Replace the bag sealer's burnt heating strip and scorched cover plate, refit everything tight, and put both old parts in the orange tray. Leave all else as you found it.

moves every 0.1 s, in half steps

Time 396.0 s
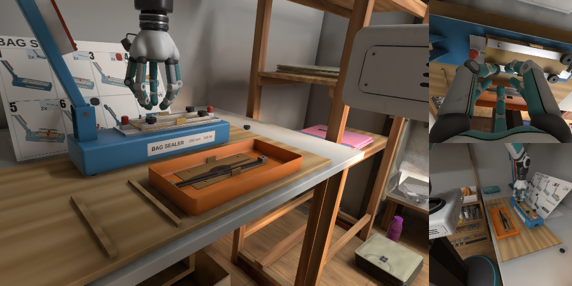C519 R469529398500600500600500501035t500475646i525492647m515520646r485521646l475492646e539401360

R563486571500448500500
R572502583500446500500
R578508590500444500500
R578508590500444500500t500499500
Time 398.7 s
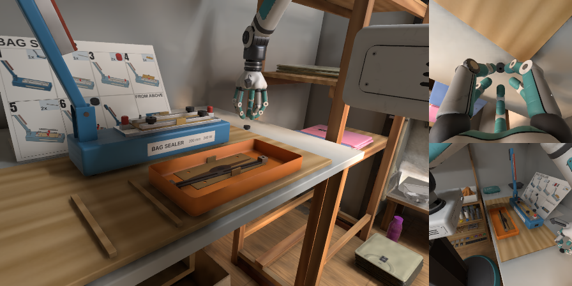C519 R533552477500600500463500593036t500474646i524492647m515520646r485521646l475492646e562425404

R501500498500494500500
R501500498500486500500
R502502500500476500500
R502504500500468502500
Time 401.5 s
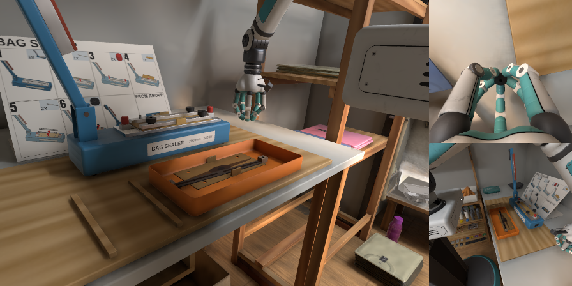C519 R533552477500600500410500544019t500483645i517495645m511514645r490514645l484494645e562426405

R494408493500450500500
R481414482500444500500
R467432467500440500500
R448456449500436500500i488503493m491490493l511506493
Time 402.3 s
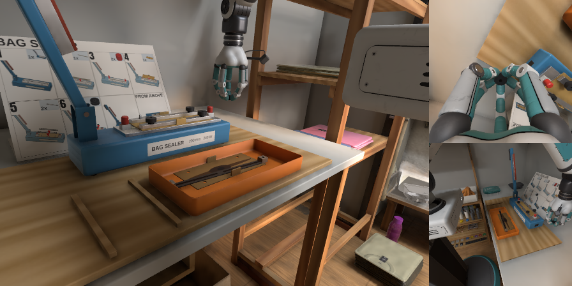C519 R511534457500600500409500458019t500483645i516495645m511515645r490514646l484494645e556409389

R420492425500438500500
R422494424500436500500
R422494424498436500500
R422494424498438500500
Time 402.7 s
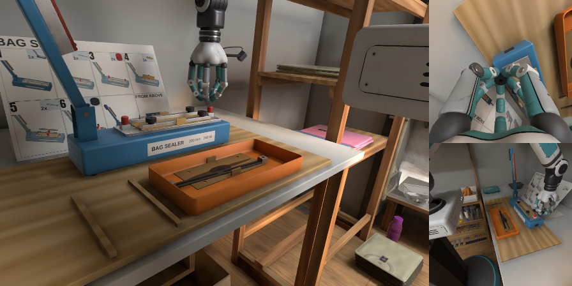C519 R494533440501600500439501421019t500483645i516495645m511515645r490514646l484494645e549407381

R422494424498438500500
R421492422500438502500
R422492424500438502500
R422492424498438500500
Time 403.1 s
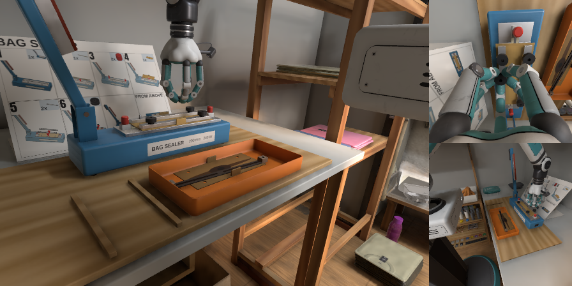C519 R477531424501600501481501402019t500483645i516495645m511515645r490514646l484494645e541407373

R422494426498438500500
R425498430499438502500
R432502434500440502500
R446508445500450500500
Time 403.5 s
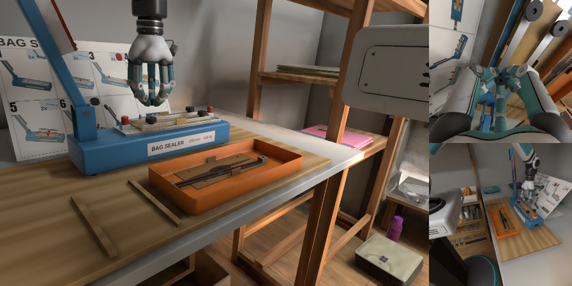C519 R461532409500600501525501403019t500483645i516495645m511515645r490514646l484494645e534409367

R459512460498460500500
R478514479499474502500
R494512491500486502500
hold
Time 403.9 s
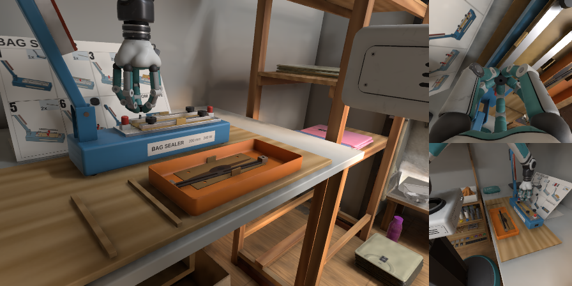C519 R457535405500600501541500409019t500483645i516495645m511515645r490514646l484494645e530412365

hold
R502498500
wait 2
Ri489502494m491490493r508489492l511506494
hold
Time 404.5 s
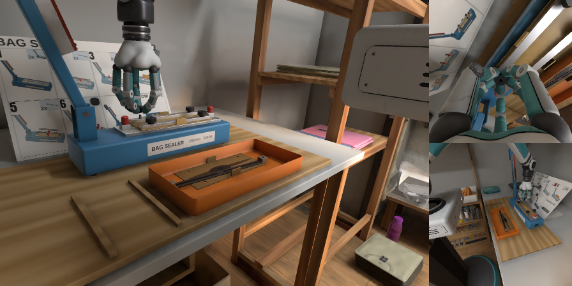C519 R457535405500600501541500409019t500483645i516495645m511515645r490514645l483494645e530412365

hold
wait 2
R504496501
hold
hold
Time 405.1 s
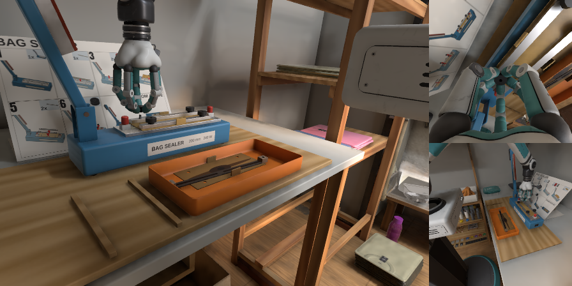C519 R457535405500600501541500409019t500483645i516495645m511515645r490514645l483494645e530412365

R504498499
R504498499500498500500
hold
R504502499
R504506499498498500500
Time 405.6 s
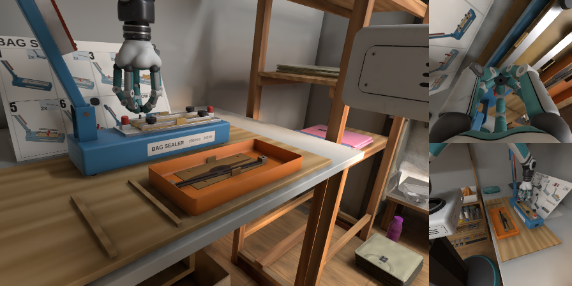C519 R457535405500600501542500409019t500483645i516495645m511515645r490514645l483494645e530412365

R504508499498484500500
R502506501500470500500
R502504500500464500500
R502502500500462502500
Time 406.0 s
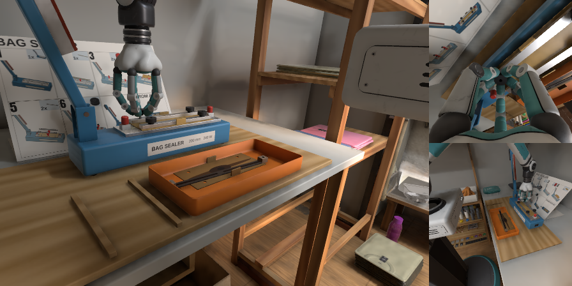C519 R457537405500600500557500418019t500483645i516495645m511515645r490514645l483494645e529413365

R504504499500462502500
R504504499500466500500
R502502500500478500500
Ri490504494m491490493r507489493l512506493
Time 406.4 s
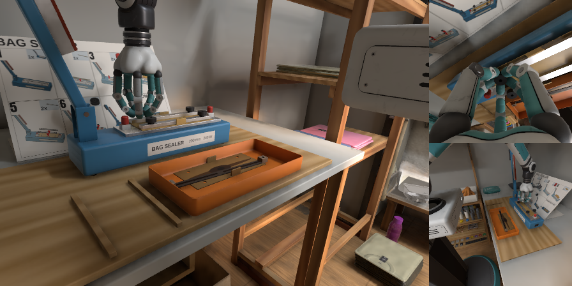C519 R457538405500600500575500434019t500483645i516495645m510515645r490514645l483494646e529414366

hold
hold
R504498499500544500500
R504498499500588500500
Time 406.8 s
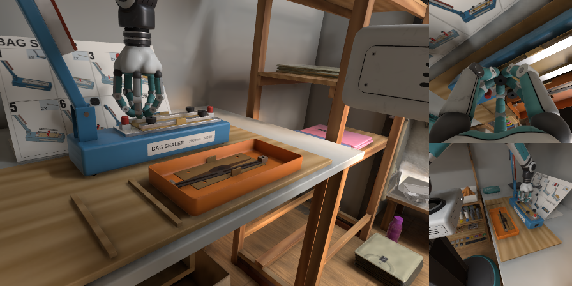C519 R457538405500600500567500426019t500483645i516495645m510515645r490514645l483494646e529414366

R504498499500606500500
R504498499500608500500
R504498499500608500500
R504498499500608500500
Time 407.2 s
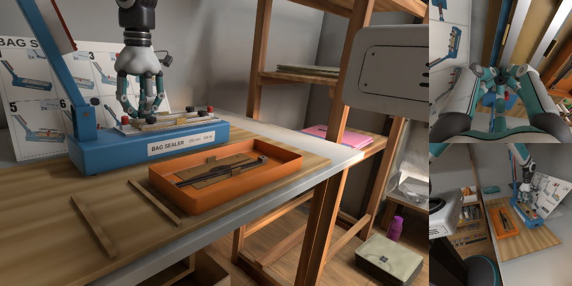C519 R457538405500600500495500400019t500483645i516495645m510515645r490514645l483494646e529414366

R502498500500608500500
R502498500500608500500t500508496i490502495m491489493r508489493
R502498500500608500500
R502498500500608500500
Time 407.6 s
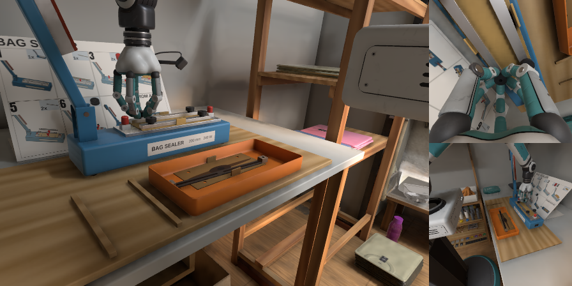C519 R457538405500600500425500434019t500483645i516494645m511515645r490514645l483494646e529414365

R502498500500608500500
R504500499500608500500
R504500501500608500500
R504498501500608500500
